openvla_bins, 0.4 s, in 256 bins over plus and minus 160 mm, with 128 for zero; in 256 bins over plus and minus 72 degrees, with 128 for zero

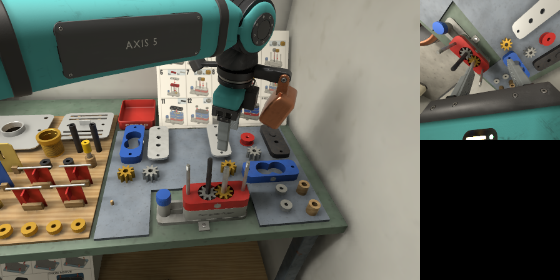R 39 -13 570, -5 78 62, 34 -57 75, 69. Camera 512, 5 -78 -63

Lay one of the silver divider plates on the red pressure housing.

125 116 201 125 177 167 159
